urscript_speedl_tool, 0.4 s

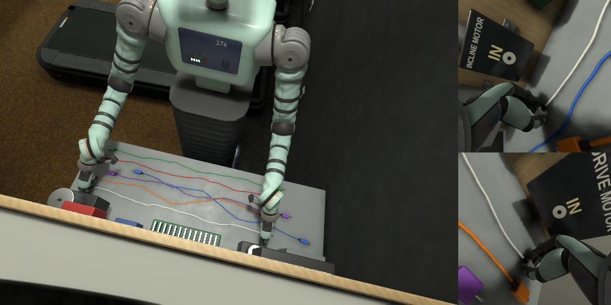R -477 944 263, -30 95 7, -25 0 -97, 11, tips 13 28 105, 20 52 106, 5 52 106. L 231 945 82, 30 95 -7, 23 0 97, 11, tips 13 -28 104, 20 -51 105, 6 -52 105. Base. Camera 960, 8 91 41, 100 -9 0

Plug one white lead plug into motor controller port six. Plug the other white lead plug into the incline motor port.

speedl(in_tool([-0.001, -0.001, -0.012, 0.00, 0.00, 0.00]), a=5) # right
rq_move(255) # right
set_thumb([0.000, 0.006, -0.004]) # right
set_index([-0.001, -0.003, -0.002]) # right
set_middle([0.000, -0.004, -0.002]) # right
speedl(in_tool([-0.001, -0.001, -0.012, 0.00, 0.00, 0.00]), a=5) # left
rq_move(255) # left
set_thumb([0.000, 0.000, 0.000]) # left
set_index([-0.002, 0.003, -0.002]) # left
set_middle([-0.002, 0.004, -0.002]) # left
set_base([0.000, 0.000, 0.000])
